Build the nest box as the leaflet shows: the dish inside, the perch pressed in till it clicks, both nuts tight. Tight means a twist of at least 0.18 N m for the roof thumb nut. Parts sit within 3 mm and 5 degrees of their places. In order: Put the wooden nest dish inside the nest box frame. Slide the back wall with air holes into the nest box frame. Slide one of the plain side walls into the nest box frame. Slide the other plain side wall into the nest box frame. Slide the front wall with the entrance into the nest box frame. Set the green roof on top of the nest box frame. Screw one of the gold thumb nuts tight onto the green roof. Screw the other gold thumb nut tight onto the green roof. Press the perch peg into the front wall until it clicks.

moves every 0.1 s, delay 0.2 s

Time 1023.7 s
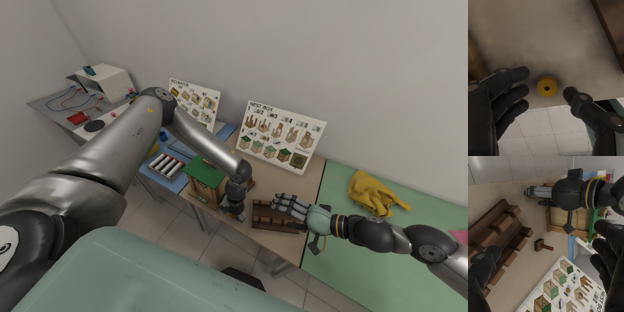C548 R548631303431557544451418530110t500436645i523563647m500563647r477563647e640585209 L502673319494600505567508426040t500530645i523473646m500472647r477472647e455554340 E520548

Le499503500
Lt500496500i500503500m500504500r500504500
Lt500493500i500507500m500507500r500507500
Lt500489500i500510500m500510500r500510500
Lt500488500i500511500m500511500r500511500
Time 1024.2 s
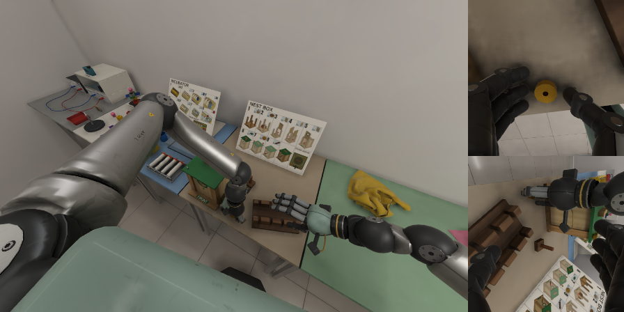C548 R548631303431557544451418530110t500436645i523563647m500563647r477563647e640585209 L502676319495600505568507427039t500529645i523473646m500473647r477473647e454557340 E520548

Lt500497499i500501499m500502499r500502499
Lt500494498i500502499m500503499r500502499
Lt500492497i500502499m500505498r500502499
Lr500503499
Li500503499m500507498r500503499
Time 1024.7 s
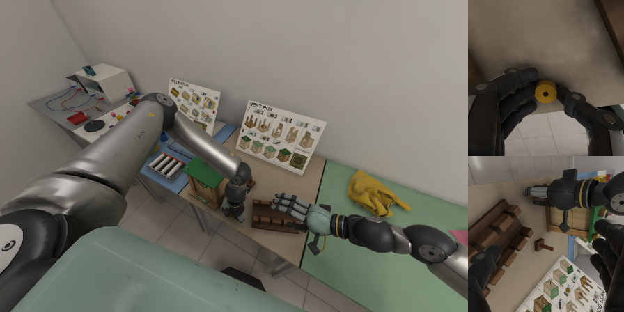C548 R548631303431557544451418530110t500436645i523563647m500563647r477563647e640585209 L502676319495600505568507427022t500521645i523482646m500480647r477482646e454557340 E520548

Lt500493498m500508498r500503500
Lr500502500
Li500501500m500509498
Li500501500
Lm500510497r500501500
hold
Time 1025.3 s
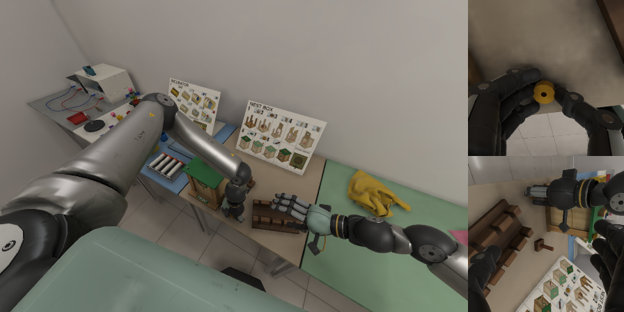C548 R548631303431557544451418530110t500436645i523563647m500563647r477563647e640585209 L502676319494600506568508427020t500518644i523486645m500480647r477486645e454557340 E520548

hold
hold
L499494499
L499487499
L499480499
L499476498
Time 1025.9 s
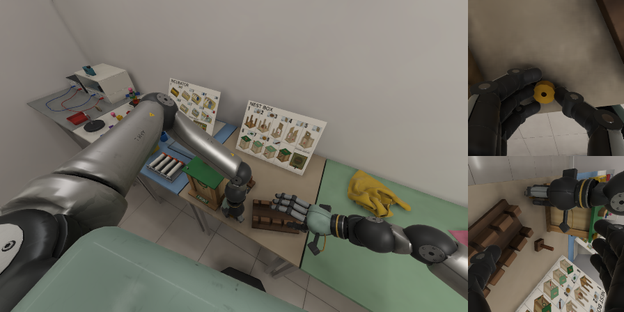C548 R548631303431557544451418530110t500436645i523563647m500563647r477563647e640585209 L502675319494600506568508427020t500518644i523486645m500480647r477487645e454556340 E520548

L498469499
L499462500
L499455499
L499449499
L498446500500497500500
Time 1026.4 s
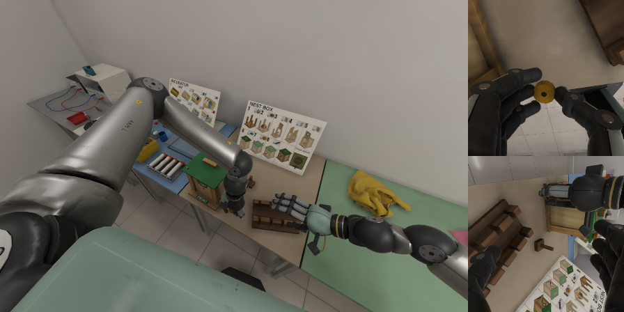C548 R548631303431557544451418530110t500436645i523563647m500563647r477563647e640585209 L502660319495600506568508427020t500518644i523486645m500480647r477487645e451546340 E520548

L496448501501491500500e486464493
L491459504501477499500e484472492
L488472507501463498500e483474491
L486482508502458498500e483481493
L486487508502457497500e482491494
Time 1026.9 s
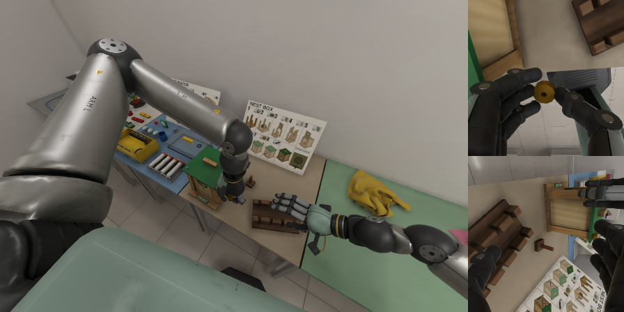C548 R548631303431557544451418530110t500436645i523563647m500563647r477563647e640585209 L500633320495600506580508440020t500518644i523486645m500480647r477487645e442527338 E520548

L486489509502456497500
L485489509502455498500
L485488508502455498500e481494494
L486488508502456497500e483486491
L486489508502456497500e483490492
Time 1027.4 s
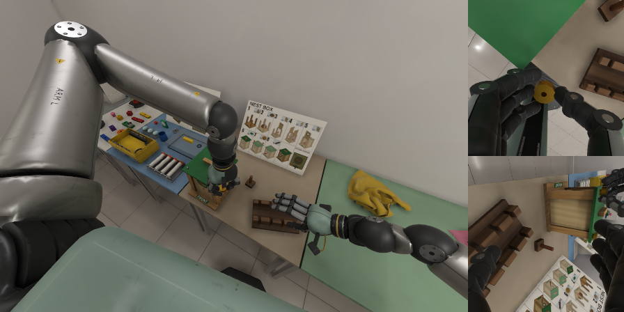C548 R548631303431557544451418530110t500436645i523563647m500563647r477563647e640585209 L493625325495600506598504519020t500518644i523486645m500480647r477487645e432522334 E520548

L486492508502455497500e482498494
L486495508502456497500e483503495
L486497509502456497500e483505496
L486499509501456497500e484507496
R498499500 L486500508501456498500e485507497
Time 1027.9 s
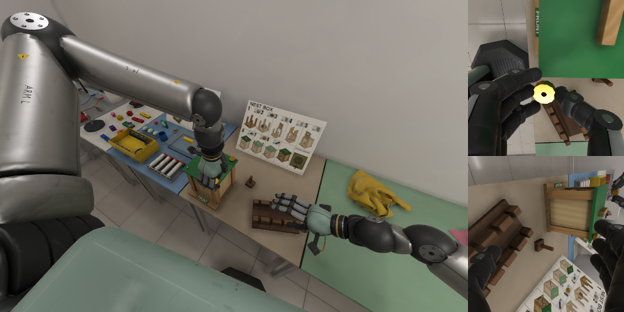C548 R548631303431557544451418530110t500436645i523563647m500563647r477563647e640585209 L486621330496600506551497586020t500518644i523486645m500480647r477487645e421519330 E520548

R491499503500501500500 L486499507502456498500m500511497e485506496
R483499506500503500500 L486499508502456497500e485506495
R470498511499505499500 L486500509502456497500e485506495
R459498517499507499500 L486500509501456497500e486506495
R453498520499509499500 L485499509501456497500e486505494
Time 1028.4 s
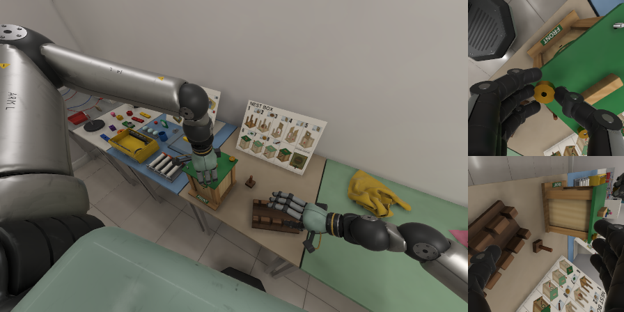C548 R544631305432557546452418532110t500436645i523563647m500563647r477563647e638588212 L478620335496600506469493595020t500518644i523486645m500480647r477487645e412522327 E520548

R451498521499509498500 L486499508501456497500e489497493
R450498520499509498500 L487499507502455497500e490496493
R451498519500509499500 L487499508502456497500e488503494
R451498519500509499500 L486499508501456497500e487506494
R451498520500509499500 L486499508501456497500e488506494
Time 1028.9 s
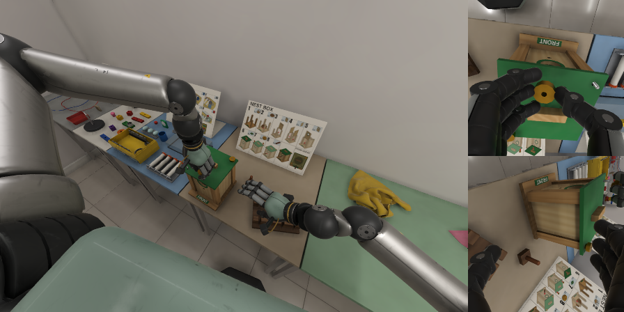C548 R519631316441560554456420541110t500436645i523563647m500563647r477563647e622607235 L471621340497600506408495539020t500518644i523486645m500480647r477487645e405523323 E520548

R453499520500509499500 L487499508501456497500e490506495
R459501517500508500500 L488499508501456497500e489506495
R475508509500505500500 L488498507501456497500e491506495
R492514502 L488498506501456497500e490506494
R501510499 L488498507501456497500e490506494
